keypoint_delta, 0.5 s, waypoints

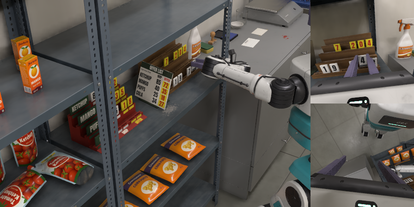R 713 694 1754, 0 100 0, -93 0 -37, 128. L 178 967 1917, -81 9 57, 58 0 82, 31. Base. Camera 1040, -1 53 85, 100 3 0

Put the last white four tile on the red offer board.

L502487441493500491506499509 B500500500
